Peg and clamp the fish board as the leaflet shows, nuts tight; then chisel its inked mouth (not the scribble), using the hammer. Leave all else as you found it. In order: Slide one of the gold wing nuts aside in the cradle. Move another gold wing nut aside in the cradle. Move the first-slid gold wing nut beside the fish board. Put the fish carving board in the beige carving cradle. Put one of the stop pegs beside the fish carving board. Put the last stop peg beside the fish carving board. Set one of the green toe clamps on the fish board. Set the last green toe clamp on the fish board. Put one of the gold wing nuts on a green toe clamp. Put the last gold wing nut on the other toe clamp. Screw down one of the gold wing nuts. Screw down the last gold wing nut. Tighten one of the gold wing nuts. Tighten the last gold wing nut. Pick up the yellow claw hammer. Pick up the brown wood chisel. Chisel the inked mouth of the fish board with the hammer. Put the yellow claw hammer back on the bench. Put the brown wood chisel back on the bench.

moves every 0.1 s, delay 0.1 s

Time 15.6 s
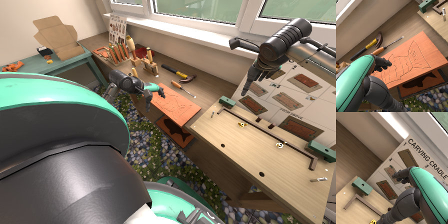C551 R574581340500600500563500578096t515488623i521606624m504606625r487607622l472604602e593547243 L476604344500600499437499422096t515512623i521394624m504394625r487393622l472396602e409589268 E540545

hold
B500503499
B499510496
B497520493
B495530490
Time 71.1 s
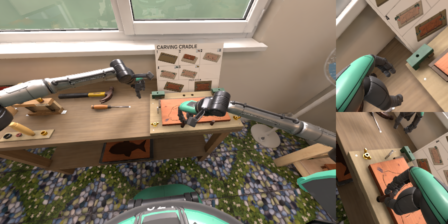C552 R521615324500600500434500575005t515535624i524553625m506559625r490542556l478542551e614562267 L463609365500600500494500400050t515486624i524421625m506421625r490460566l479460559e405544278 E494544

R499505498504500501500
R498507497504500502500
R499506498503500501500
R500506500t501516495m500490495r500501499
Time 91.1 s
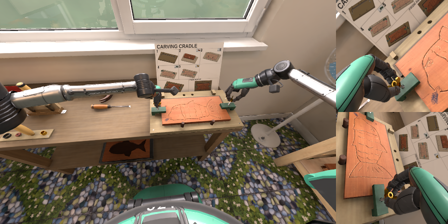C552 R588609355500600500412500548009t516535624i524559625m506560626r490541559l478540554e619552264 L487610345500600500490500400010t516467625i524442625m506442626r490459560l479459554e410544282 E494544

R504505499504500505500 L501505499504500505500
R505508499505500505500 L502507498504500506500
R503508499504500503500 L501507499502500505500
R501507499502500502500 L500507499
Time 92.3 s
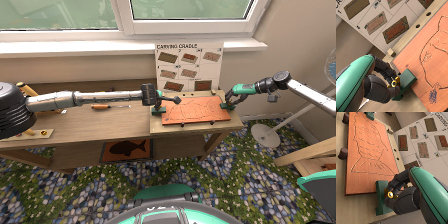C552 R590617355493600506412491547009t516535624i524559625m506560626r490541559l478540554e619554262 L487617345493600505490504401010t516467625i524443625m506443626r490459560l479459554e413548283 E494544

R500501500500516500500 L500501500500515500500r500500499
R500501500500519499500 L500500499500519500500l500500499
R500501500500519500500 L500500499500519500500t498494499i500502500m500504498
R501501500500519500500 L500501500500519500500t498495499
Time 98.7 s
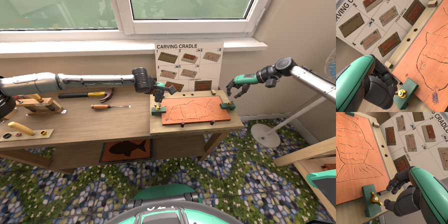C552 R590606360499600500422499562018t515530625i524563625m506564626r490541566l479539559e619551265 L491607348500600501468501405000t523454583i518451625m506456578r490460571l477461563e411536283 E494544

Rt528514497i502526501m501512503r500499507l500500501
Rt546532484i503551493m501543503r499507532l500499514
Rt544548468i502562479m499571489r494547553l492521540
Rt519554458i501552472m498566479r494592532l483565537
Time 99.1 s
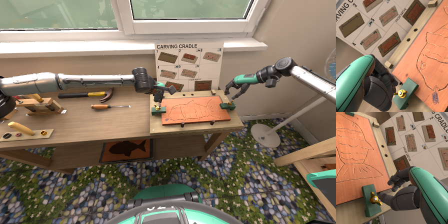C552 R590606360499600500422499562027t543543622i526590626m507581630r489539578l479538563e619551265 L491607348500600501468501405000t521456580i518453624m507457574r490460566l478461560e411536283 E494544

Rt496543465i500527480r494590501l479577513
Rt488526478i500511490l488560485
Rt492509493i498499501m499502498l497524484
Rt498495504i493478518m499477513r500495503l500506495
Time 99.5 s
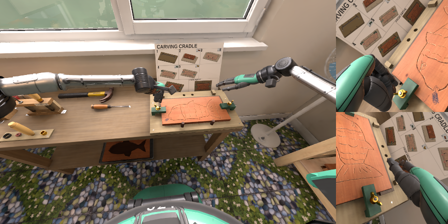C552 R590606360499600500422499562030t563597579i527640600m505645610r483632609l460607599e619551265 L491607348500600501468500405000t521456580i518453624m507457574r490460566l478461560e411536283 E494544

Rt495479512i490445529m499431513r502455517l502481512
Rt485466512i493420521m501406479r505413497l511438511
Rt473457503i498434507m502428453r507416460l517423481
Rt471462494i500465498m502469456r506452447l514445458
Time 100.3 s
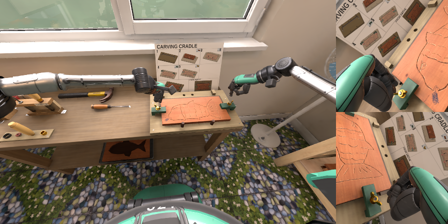C552 R590606360499600500422499562000t524547582i517553626m506544576r490540567l478538564e619551265 L491607348500600501468500405000t521456580i518453624m507457574r490460566l478461560e411536283 E494544

R500513500500500499500i500496499 L500513501499500500500
R500519500l500500499 L500519501
R500520500 L500520501
R502516499 L501515498
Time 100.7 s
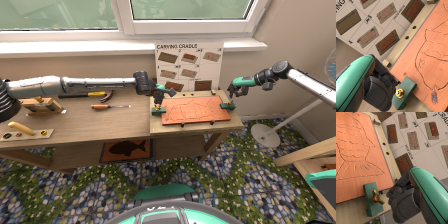C552 R590611360500600500422500562000t521545580i517548625m506544574r490540566l478539560e618552265 L491612348500600500468500405000t521456580i518453624m507457574r490460566l478461560e412539283 E494544

R506507498 L502507494
R509501494 L501501488
R510499488 L497499484
R506499484 L492500484e487496493
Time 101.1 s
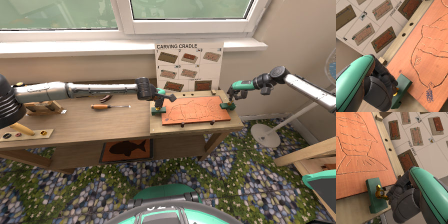C552 R591615360500600500422500562000t521545580i517548625m506544574r490540566l478539560e618553264 L491616346500600500468500405000t521456580i518453624m507457574r490460566l478461560e412541283 E494544

R500500481 L485500487e485495492
R493500482i501496499 L481500494e485497491
R486501486i501495498 L479501503e488498492
R481501493 L482500512
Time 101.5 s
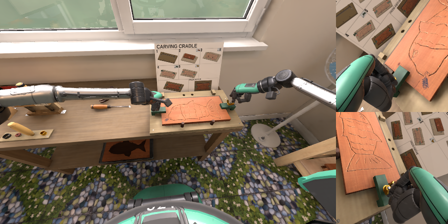C552 R593615353500600501422500563000t521545580i517550625m506544574r490540566l478539560e622550259 L487616341500600500468500405000t521456580i517451625m507457574r490460566l478461560e406540280 E494544

R479501501i501497499 L488500518
R483501510i500499500 L497500521
R489501517i500501501 L507501520i499498501
R498501519i499503501 L514501515
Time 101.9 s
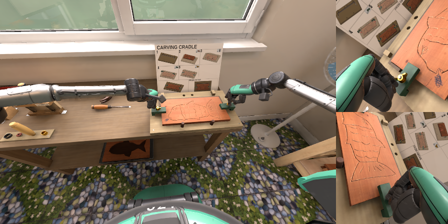C552 R587616353500600500422500562000t521545580i518542622m506544574r490540566l478539560e621551261 L482617346500600500468500405000t521456580i518456623m507457574r490460566l478461560e406540281 E494544

R506500518i499504502 L520500507i499496501
R513499513i499503501 L520499497i498495502
R518499506i499504501 L517499488i498494502e506499504
R519500498i499505502 L511500483i499496501e499498500
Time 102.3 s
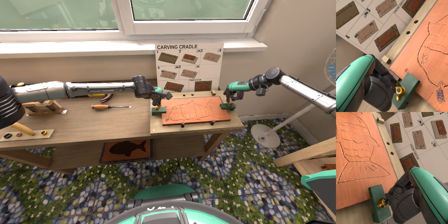C552 R587616359500600500422500562000t521544580i518545623m506544574r490540566l478539560e618554265 L488617350500600499468499405000t521456580i518454624m507457574r490460566l478461560e412541283 E494544

R517500490 L503500480e494499497
R511500484i499503501 L494500481i500503499e488499493
R502500481i500499500 L486500485i500506499e484499491
R494501482 L481500494i501510497e484498491
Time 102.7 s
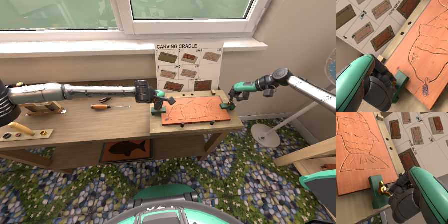C552 R593616357500600500422500562000t521544580i516554626m506544574r490540566l478539560e620552262 L491616343500600500468500405000t521456580i516445626m507457574r490460566l478461560e410540282 E494544

R485501485i501495499 L478501504i501508498e487497492
R477501490i501494498 L479500513i500504499
R476500499i501495498 L484499518i499500500
R481500509i501496499 L494500520
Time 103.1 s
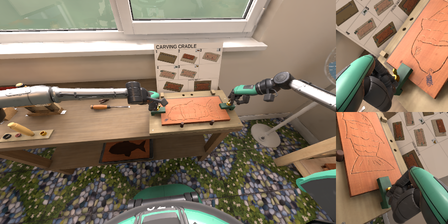C552 R590616352500600501422500563000t521544580i517549625m506544574r490540566l478539560e622550258 L484617343500600500468500405000t521456580i518455624m507457574r490460566l478461560e405540279 E494544

R488501516i500499500 L505500520i499497501
R497501519i499502501 L514501516
R506501518i499502501 L519501508
R513500514i499502501 L520500498i499497501
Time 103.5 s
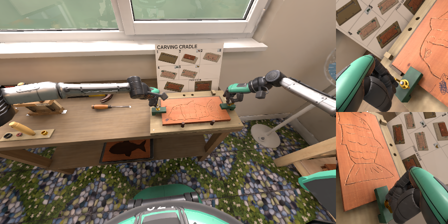C552 R585616356500600500422500562000t521544580i518543623m506544574r490540566l478539560e620553263 L484617349500600500468499405000t521456580i518456623m507457574r490460566l478461560e410540282 E494544

R518500507i499504501 L518499489i499496501e507499504
R519499499i499503501 L512499483i499496501e501498501
R517500490 L504499480i499496501e494499497
R511500484i500499500 L494500481e487499493
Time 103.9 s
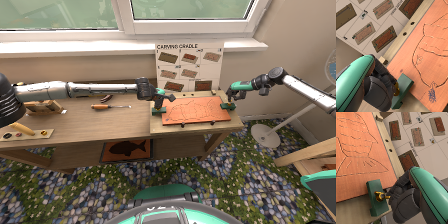C552 R591616359500600500422500562000t521544580i517550625m506544574r490540566l478539560e618554264 L491617346500600500468500405000t521456580i517452624m507457574r490460566l478461560e413540283 E494544

R503500481i500497499 L486500485e484499491
R495500482 L481500493i500501500e484498491
R487500485i501495498 L478501502e487497492
R481501492i501495498 L481500511
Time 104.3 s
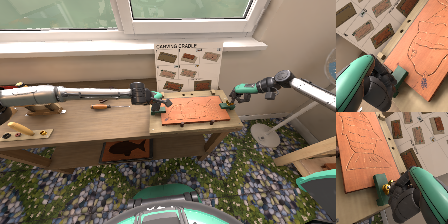C552 R594616354500600501422500563000t521544580i516552626m506544574r490540566l478539560e622551259 L488617341500600500468500405000t521456580i517450625m507457574r490460566l478461560e407540280 E494544

R479500500 L485500518i499500500
R482501509i500499500 L495500521
R488501516i499504501 L504500521
R496501518 L514500516i499495502
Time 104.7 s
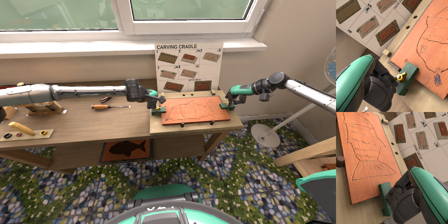C552 R587616353500600500422500562000t521544580i518543623m506544574r490540566l478539560e621552260 L482617346500600500468500405000t521456580i518455623m507457574r490460566l478461560e406540280 E494544

R504501518e491505515 L519500508
R512500514i499507503 L520500499i499495501
R518499508i499506503 L517500490
R519500500i499505502 L511500483i499496501
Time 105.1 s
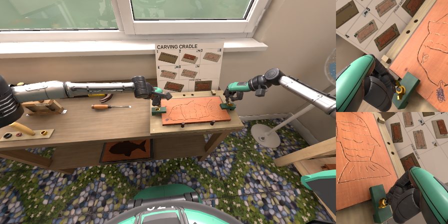C552 R587616359500600500422500562000t521544580i517547624m506544574r490540566l478539560e618554265 L489617350500600500468499405000t521456580i517452625m507457574r490460566l478461560e413541283 E494544

R517500491i499500500 L504500480i499496501e494498497
R511500485i500497499 L495500481i499498501e488496494
R504500481i500497499 L487500485i499499500e485497492
R496500482 L481500492i500502499e484498491
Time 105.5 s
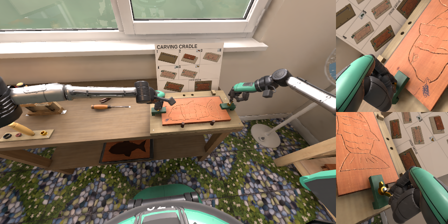C552 R593616357500600500422500562000t521544580i516554626m506544574r490540566l478539560e620553262 L490617343500600500468500405000t521456580i516447626m507457574r490460566l478461560e411540282 E494544

R487500485 L478500501i501506498e486497492
R480500491i501496499 L476501511i501511497e492497495
R477500499i501496499 L476501520i500510497
R479499507i500497499 L480501526
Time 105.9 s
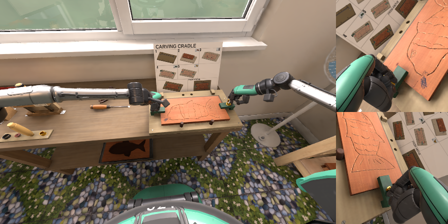C552 R590617352500600501422500563000t521544580i517551625m506544574r490540566l478539560e621550258 L486617341502600499466500406000t521456580i518445627m507457574r490460566l478461560e405540280 E494544

R483500514i500497499 L484501528
R491500519 L490500526i498500500
R499499520 L495498521
R504498519i499507503 L497497516i497491504
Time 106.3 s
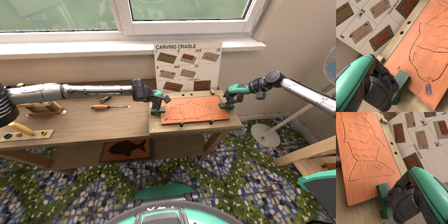C552 R585617355500600500422500562000t521544580i519539621m506544574r490540566l478539560e618553263 L488618346502600498466499406000t521456580i519462620m507457574r490460566l478461560e409541283 E494544

Ri497513505
Ri497515506 L493500510i496489505
R502502506500499500500i498509503 Li496486506
R500500502i499506501 Li496488504
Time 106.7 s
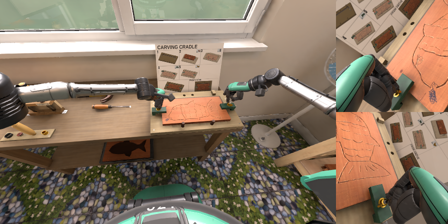C552 R587617360500600500422500563000t521544580i518546624m506544574r490540566l478539560e617555265 L490617349500600500468500405000t521456580i519460621m507457574r490460566l478461560e413541284 E494544

Ri499505501 Li499497501
Ri500501500 Li499500500
Ri500501500 Li500501500
R501500499 L501500500
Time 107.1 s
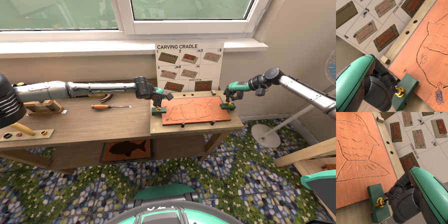C552 R587617360500600500422500562000t521544580i517549625m506544574r490540566l478539560e618555266 L489617350500600500468500405000t521456580i517451625m507457574r490460566l478461560e413541284 E494544

R502500498i500501500 L501500500
Ri500501500 L501499499
hold
hold
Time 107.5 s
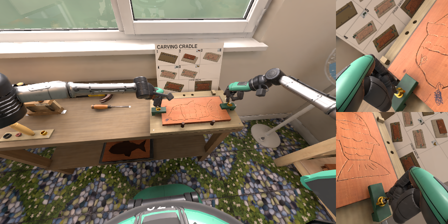C552 R587617359500600500422500562000t521544580i517548625m506544574r490540566l478539560e618555265 L489618350500600500468500405000t521456580i517452624m507457574r490460566l478461560e413541283 E494544

hold
R505499500 L503500497
R508499501 L506500495
R508499501i499500500 L505499495
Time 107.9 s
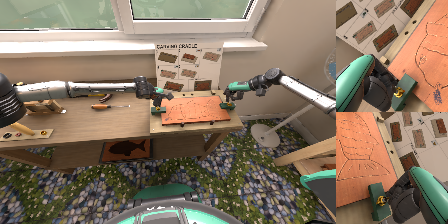C552 R588617359500600500421500562000t521544580i517548625m506544574r490540566l478539560e618555265 L490617349500600500468500405000t521456580i517452624m507457574r490460566l478461560e413541284 E494544

hold
Ri499501500
L500500500
hold
R501500500
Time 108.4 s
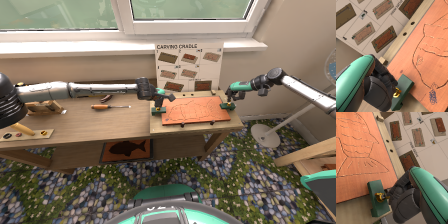C552 R589617360500600500422500562000t521544580i517549625m506544574r490540566l478539560e618555265 L491617348500600500468500405000t521456580i517452624m507457574r490460566l478461560e413541284 E494544

L500500500
L499501501
hold
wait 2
R501490500 L500490500e499492500
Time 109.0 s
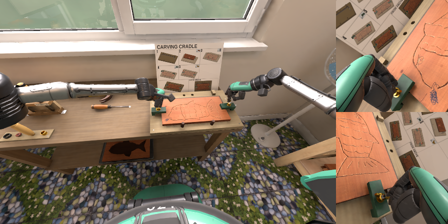C552 R589617360500600500422500562000t521544580i517548625m506544574r490540566l478539560e618555265 L491618349500600500468500405000t521456580i517452624m507457574r490460566l478461560e413541284 E494544

R501480500 L500480500e497487500
R501476500 L500477500e496487499
R500480499 L500481499e497491499
R499487500i500502501 L501487499e498493499
